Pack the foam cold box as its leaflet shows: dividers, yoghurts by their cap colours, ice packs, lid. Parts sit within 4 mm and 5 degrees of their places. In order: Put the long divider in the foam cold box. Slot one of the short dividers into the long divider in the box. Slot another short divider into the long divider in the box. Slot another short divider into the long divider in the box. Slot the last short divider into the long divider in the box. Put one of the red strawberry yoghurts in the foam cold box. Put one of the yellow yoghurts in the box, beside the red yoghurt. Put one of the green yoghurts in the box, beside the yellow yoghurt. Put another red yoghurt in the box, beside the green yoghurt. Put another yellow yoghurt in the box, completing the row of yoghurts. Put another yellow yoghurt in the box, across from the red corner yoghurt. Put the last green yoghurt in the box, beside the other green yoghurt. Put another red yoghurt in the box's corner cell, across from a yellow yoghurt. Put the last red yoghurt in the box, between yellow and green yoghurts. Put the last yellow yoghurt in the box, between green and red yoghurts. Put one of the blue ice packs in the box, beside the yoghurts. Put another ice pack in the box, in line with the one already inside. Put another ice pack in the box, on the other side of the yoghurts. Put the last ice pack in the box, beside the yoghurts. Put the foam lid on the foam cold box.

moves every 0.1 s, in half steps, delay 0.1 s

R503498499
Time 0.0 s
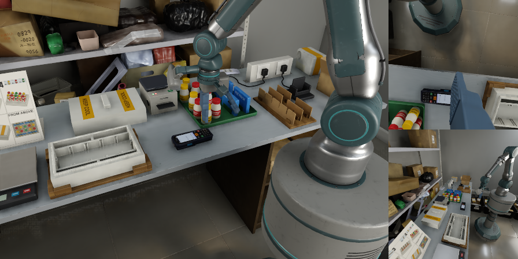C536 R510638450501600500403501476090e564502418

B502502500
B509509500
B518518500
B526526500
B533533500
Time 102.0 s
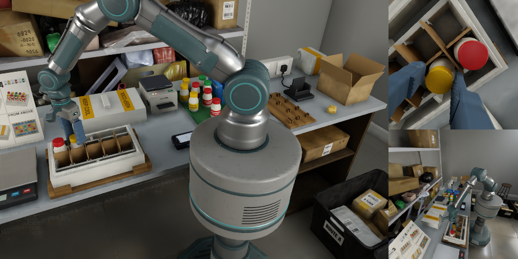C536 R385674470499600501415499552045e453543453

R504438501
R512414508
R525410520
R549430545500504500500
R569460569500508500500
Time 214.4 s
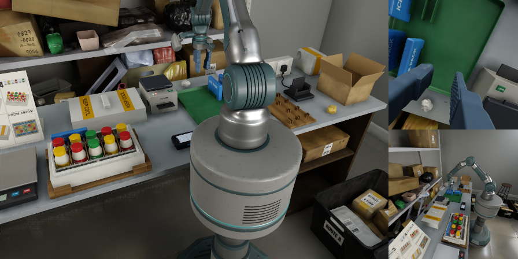C536 R510655584499600499411499455033e525532511

R575536563501508498500
R567554555
R544562535
R520556516
R505534503
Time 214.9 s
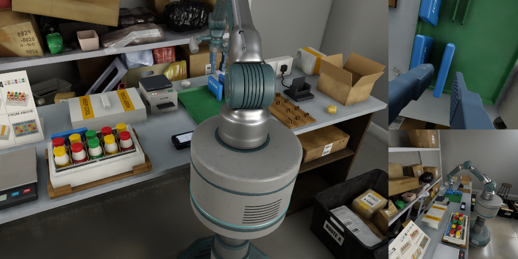C536 R527667598499600498408499460033e532547522

hold
hold
hold
hold
hold
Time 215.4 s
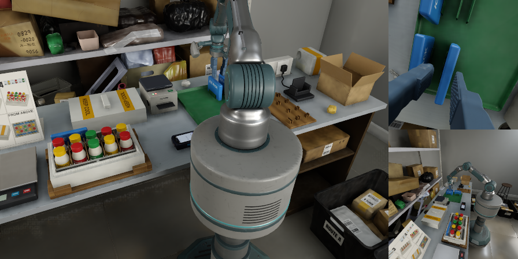C536 R527670599500600499409499460033e532548523

R497498498
R495496497
hold
hold
hold
R498512499500502500500
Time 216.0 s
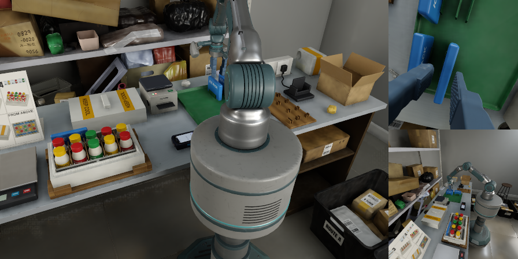C536 R527670599500600499409499460033e531548522

R498528499
R498542499
R499544497
R501538496
R501528498501500498481
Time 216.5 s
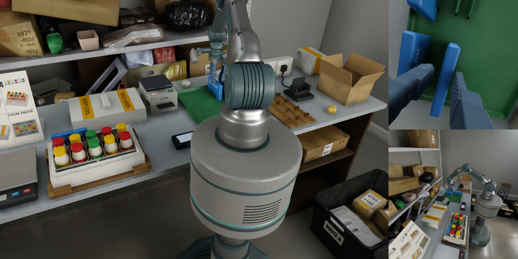C536 R527681599500600499408499460033e531554526

R503514499
R503504499
hold
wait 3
R501496498500500500490
hold
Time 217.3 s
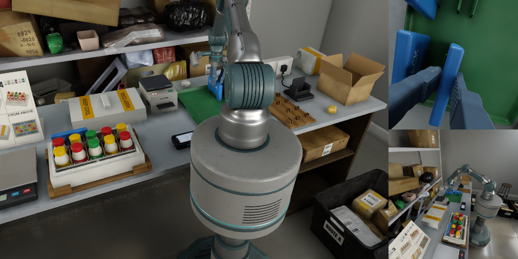C536 R527683599500600499408500460020e531556527

hold
hold
hold
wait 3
R499474497
R499446497
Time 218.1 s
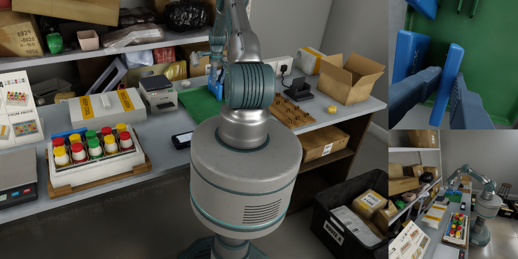C536 R527683599500600499408500460020e531555526

R498416496
R496398492500496500500
R487390484500488500500
R475394473500480500500
R457410456500474500500
